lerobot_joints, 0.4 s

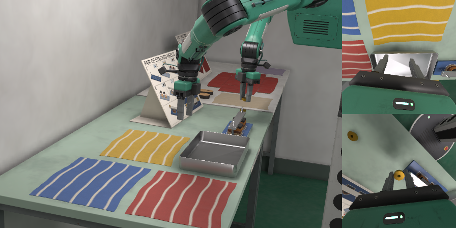R joints 74 45 -125 125 -131 62 -142, 344 -202 113, 1 0 -100, -83 56 0, 29. L joints 64 66 -100 118 -117 66 -126, 421 334 151, 0 0 -100, -8 -100 0, 61. Torso joints 842. Base. Camera -164 1933 614, 36 -90 -26, -92 -38 6
{"right_j1.pos": 73.6, "right_j2.pos": 45.4, "right_j3.pos": -125.1, "right_j4.pos": 125.0, "right_j5.pos": -131.2, "right_j6.pos": 61.6, "right_j7.pos": -141.8, "right_grip.pos": 26, "left_j1.pos": 63.6, "left_j2.pos": 66.5, "left_j3.pos": -100.0, "left_j4.pos": 117.9, "left_j5.pos": -117.3, "left_j6.pos": 65.7, "left_j7.pos": -126.2, "left_grip.pos": 55, "t1.pos": 842.0, "forward.pos": 0.0, "left.pos": 0.0, "turn_left.pos": 0.0}

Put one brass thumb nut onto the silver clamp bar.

{"right_j1.pos": 73.0, "right_j2.pos": 36.6, "right_j3.pos": -123.4, "right_j4.pos": 123.6, "right_j5.pos": -129.4, "right_j6.pos": 64.4, "right_j7.pos": -142.4, "right_grip.pos": 11, "left_j1.pos": 63.6, "left_j2.pos": 66.5, "left_j3.pos": -100.0, "left_j4.pos": 118.0, "left_j5.pos": -117.3, "left_j6.pos": 65.7, "left_j7.pos": -126.1, "left_grip.pos": 55, "t1.pos": 842.1, "forward.pos": 0.0, "left.pos": 0.0, "turn_left.pos": 0.0}
